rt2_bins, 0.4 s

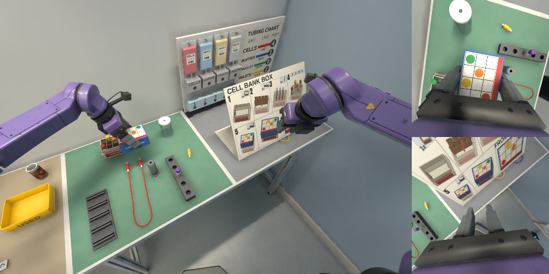R 485 -298 233, 42 -5 -91, -12 -99 0, 28. L 597 211 133, 10 -34 -93, -91 -41 5, 82. Base. Camera 128 -9 625, 66 -8 -75, -11 -99 0

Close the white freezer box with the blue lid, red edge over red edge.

0 128 128 128 128 128 128 179 153 208 118 129 133 116 103 128 128 128
